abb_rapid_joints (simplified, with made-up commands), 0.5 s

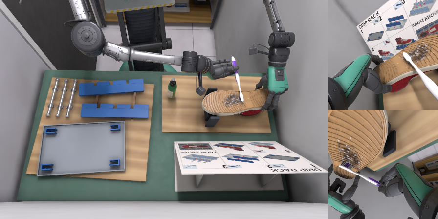R joints 68 0 -93 74 -86 33 -23, 387 313 154, 3 100 -1, -18 -1 -98, 5, tips 13 32 125, 20 51 126, 5 53 126, -13 54 123, -28 49 109. L joints 0 58 0 102 58 -47 9, 508 397 127, 16 -12 -98, -99 3 -17, 70, tips 15 -6 125, 24 -91 126, 6 -91 125, -10 -43 56, -22 -42 51. Torso joints 327. Base. Camera 782 -60 911, -35 9 -93, 19 98 3
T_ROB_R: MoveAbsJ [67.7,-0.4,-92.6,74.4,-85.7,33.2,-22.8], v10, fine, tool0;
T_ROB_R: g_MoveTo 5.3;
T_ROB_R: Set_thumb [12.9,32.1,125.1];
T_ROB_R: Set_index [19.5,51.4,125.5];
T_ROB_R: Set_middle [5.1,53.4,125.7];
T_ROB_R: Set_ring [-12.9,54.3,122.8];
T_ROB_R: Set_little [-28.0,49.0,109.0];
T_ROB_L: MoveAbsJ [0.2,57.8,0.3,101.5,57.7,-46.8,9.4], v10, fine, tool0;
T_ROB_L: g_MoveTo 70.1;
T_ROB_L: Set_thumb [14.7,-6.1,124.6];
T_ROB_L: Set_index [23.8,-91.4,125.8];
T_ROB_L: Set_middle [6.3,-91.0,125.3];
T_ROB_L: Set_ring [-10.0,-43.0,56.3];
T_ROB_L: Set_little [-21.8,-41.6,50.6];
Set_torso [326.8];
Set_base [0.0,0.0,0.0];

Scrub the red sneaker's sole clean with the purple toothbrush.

T_ROB_R: MoveAbsJ [66.9,-0.4,-89.8,70.6,-81.7,36.1,-29.2], v50, fine, tool0;
T_ROB_R: g_MoveTo 0.0;
T_ROB_R: Set_thumb [22.8,68.1,109.1];
T_ROB_R: Set_index [19.6,32.2,116.4];
T_ROB_R: Set_middle [4.1,46.4,122.7];
T_ROB_R: Set_ring [-11.7,46.8,119.5];
T_ROB_L: MoveAbsJ [0.1,57.9,0.5,101.7,57.7,-46.8,9.5], v10, fine, tool0;
T_ROB_L: g_MoveTo 55.6;
T_ROB_L: Set_thumb [15.2,-21.8,123.9];
T_ROB_L: Set_index [23.2,-83.5,125.7];
T_ROB_L: Set_middle [6.3,-83.3,124.3];
T_ROB_L: Set_ring [-10.1,-43.2,56.3];
T_ROB_L: Set_little [-21.1,-40.8,51.0];
Set_base [0.0,-0.2,0.0];
